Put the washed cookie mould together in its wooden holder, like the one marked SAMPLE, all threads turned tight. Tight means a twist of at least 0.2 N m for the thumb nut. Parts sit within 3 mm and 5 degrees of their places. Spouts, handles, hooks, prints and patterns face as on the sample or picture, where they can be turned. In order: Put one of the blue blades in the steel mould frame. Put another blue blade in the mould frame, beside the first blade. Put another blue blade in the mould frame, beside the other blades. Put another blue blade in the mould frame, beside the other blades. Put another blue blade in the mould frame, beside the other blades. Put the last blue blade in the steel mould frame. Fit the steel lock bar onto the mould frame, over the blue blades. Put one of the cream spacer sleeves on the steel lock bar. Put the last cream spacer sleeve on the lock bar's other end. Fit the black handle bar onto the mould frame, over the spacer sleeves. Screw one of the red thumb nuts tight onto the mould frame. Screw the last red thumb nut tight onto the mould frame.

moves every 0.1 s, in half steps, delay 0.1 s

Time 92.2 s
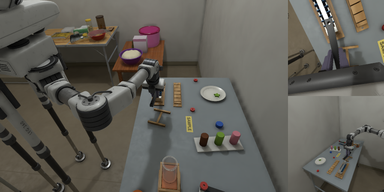C541 R504659437507597524596500472017e458593344

R520494606500484500500
R519494605502484499500
R518494598502486499500
R514500582502488499500
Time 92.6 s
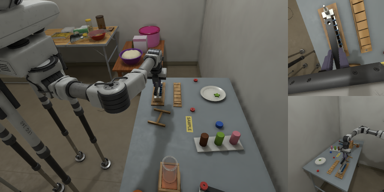C541 R508657461504597525599500483017e470593361

R511508562500490500500
R506516535
R503518514
R501512502502500499500
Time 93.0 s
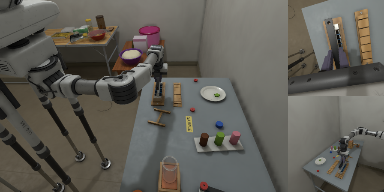C541 R509660467503597525599500487017e473595369

hold
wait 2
R500500500
R500504500
R500508500
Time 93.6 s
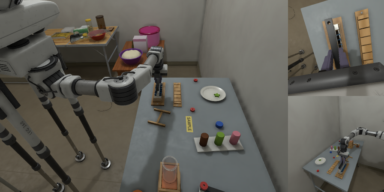C541 R509660467503597526599500487017e473596369

R501510502
R501510502
R500508500
R499510498
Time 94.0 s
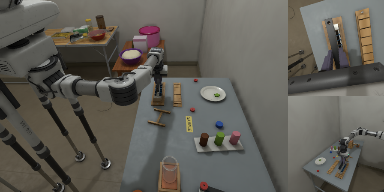C541 R509662467503597526599500487017e474597369

R500510500
R500510500
R500508500
R500508500
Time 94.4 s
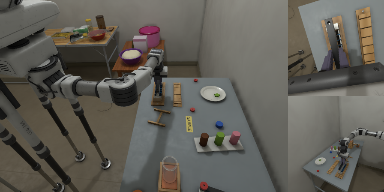C541 R509664467503597525599500487017e474597369

R500500500
hold
hold
hold
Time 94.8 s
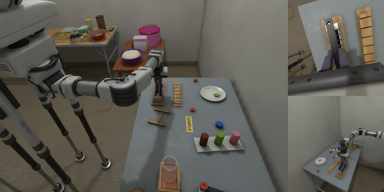C541 R509664467503597526599500487017e474598369

hold
hold
R500496500
R499494498500502500500
hold
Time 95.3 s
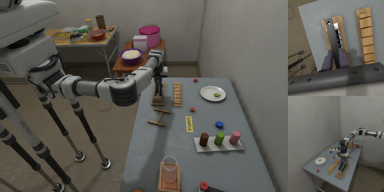C541 R509664467503597526599500486017e474597369

hold
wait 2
R501504502500498500500
R501508502
R500510500
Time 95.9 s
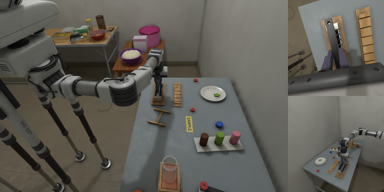C541 R509665467503597526599500487017e474598369

R500508500
hold
hold
hold
R500506500
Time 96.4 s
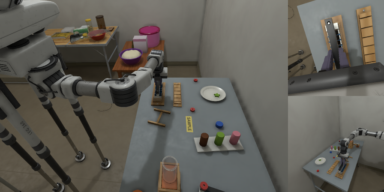C541 R509665467503597526599500487017e474598369

R500512500
R500514500
R500512500500500500510
hold
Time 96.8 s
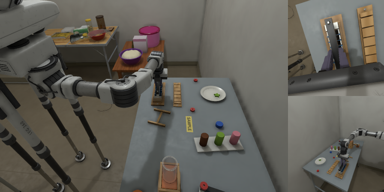C541 R509668467503596526599500487017e474599369

hold
hold
hold
hold
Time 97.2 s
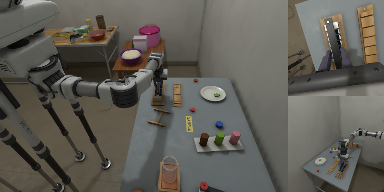C541 R509668467503597526599500487027e474600369

hold
hold
R500492500
R500484500
R500468500
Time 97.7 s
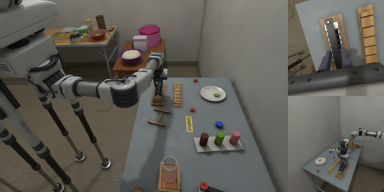C541 R509666467503597526599500487027e474599369

R500456500
R500446500
R500448500
R500460500
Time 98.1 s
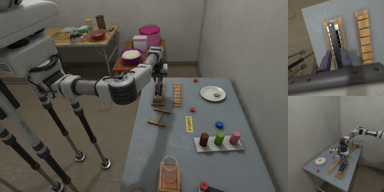C541 R509657467503597526599500487027e473594369

R500476500
R500488500
hold
hold
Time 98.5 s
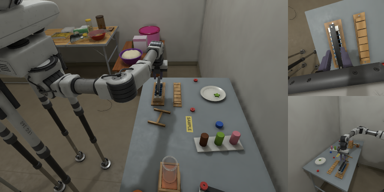C541 R509653467503597526599500487027e473592369

hold
B500501500
B500504500
B500509500
B500515500
B501521500
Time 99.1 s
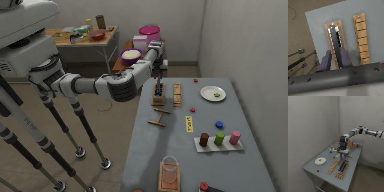C541 R510653469503597526599500487027e474592372

B501525500
B501529500
B500533500
B500537500
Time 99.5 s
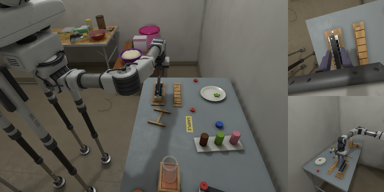C541 R514653480503597526599500487027e478592382

B501540500
B501542500
B501544500
B501546500
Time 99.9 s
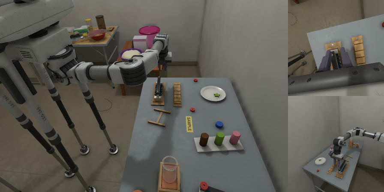C541 R520654494503597526599500487027e484592398

B501547500
B501547500
B501546500
B501544500
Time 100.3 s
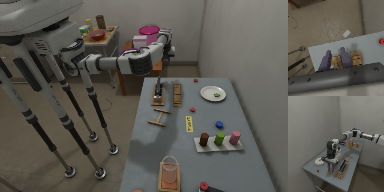C541 R527654514503597526599500487027e491592415

B500543500
B500541500
B501538500
B501535500
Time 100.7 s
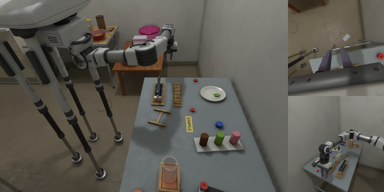C541 R532654528503597526599500487027e497592431

B501531500
B500527500
B500522500
B500517500
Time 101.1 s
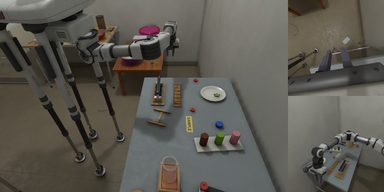C541 R537654540503597526599500487027e501592442

B501512500
B500507500
hold
hold
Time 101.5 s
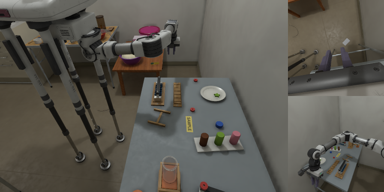C541 R538654543503597526599500487027e502592445

hold
hold
hold
hold
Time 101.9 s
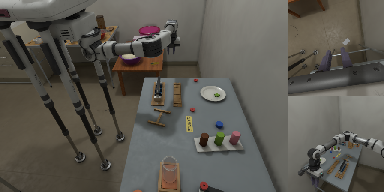C541 R538654543503597526599500487027e502592445

hold
R502502490500498500521
R503502479499496498500
R506504459497492499500
R510506439495488498500
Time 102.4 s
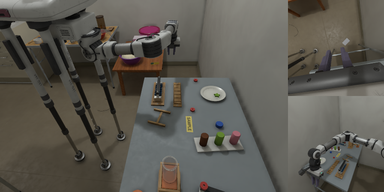C541 R539654540503597526599500489032e501593442

R513512415494484496500
R514514399494480496500
R514514390494478496500
R515514387492478497500
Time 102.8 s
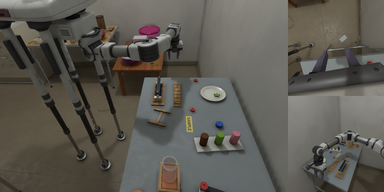C541 R541656523503598522600497501048e495594430

R516514385492478497500
R516514385492478497500
R516514385492478497500
R517514386492478497500
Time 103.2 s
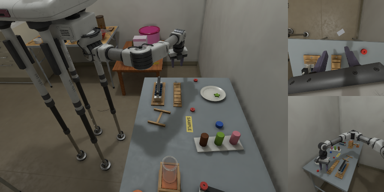C541 R545659500502599517599495516048e486595418

R517516386492476497500
R516516385492476497500
R516514385493478499500
R516514385493478499500
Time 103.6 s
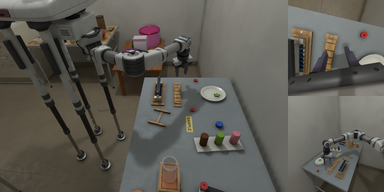C541 R548662474501599511594495534048e478596410

R517514386491476500500
R517514386490476498500
R517514386493476499500
R516516385493478499500
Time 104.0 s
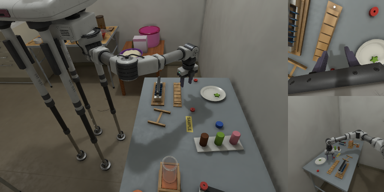C541 R551665453501600506588496548048e472597405

R515514387493478499500
R514516394493478499500
R511520411494482501500
R509526433494486501500
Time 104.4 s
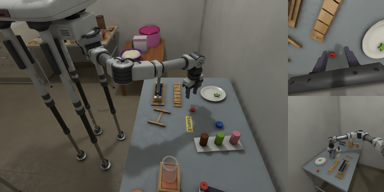C541 R555668429500600502579499562048e469599403

R506526463
R504522485
R502514499
R500506500500500500500
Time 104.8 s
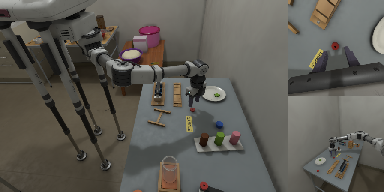C541 R556673424500600500577500564048e469601403

hold
hold
R500504500500502500492
R500510500500506500500
R499520498500514500500
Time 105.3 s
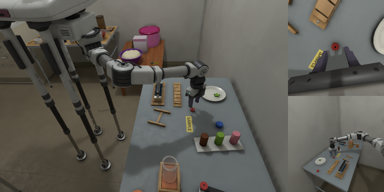C541 R556673424500600500577500563048e469602402

R498528496500518500500
R498536496500516500500
R499538498500512500500
R498534501500508500500
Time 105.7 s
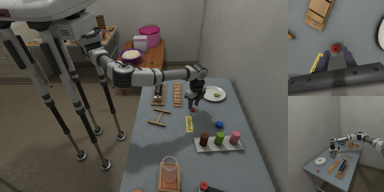C541 R555680423500600500584500554040e469605403

R498524501
R500512500
hold
hold
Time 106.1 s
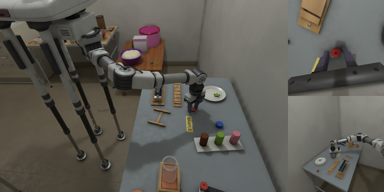C541 R555684423500600500585500553040e470607403

R500500500500500500460
hold
hold
hold
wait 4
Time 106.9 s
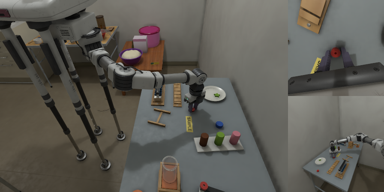C541 R555684423500600500585500553026e470607403

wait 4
R500492500
R498480501500498500500
R489464505500494500500
R475454513500488500500
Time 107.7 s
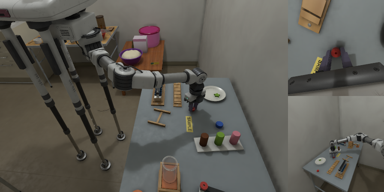C541 R555680424500600500584500554026e469605402

R454452523500478500500
R434458533500468500500
R421460539500462500500
R420460540503460501500
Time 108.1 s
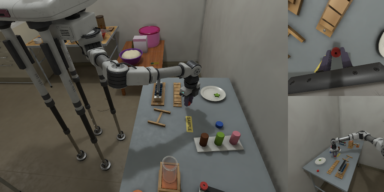C541 R545672429501600499574500567026e460598397

R418460541503460501500
R420462540501460502500
R419460543501460502500
R419460543501460502500e450484485
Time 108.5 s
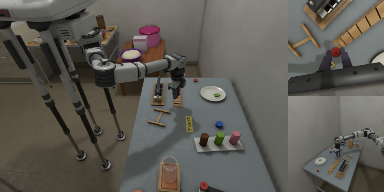C541 R528665437501600500553500585026e449592393

R420460540501462502500e451486487
R425464538501462502500e454482489
R434474533501468502500
R449488528500474500500
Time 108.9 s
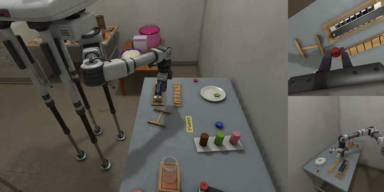C541 R513657445500600500528500596026e440589391

R471504517500484500500
R488514508
R496514502
hold
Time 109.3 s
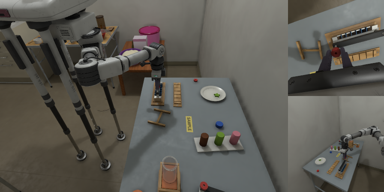C541 R507658448500600500519500598026e438590391

hold
hold
R500504500
R499510498
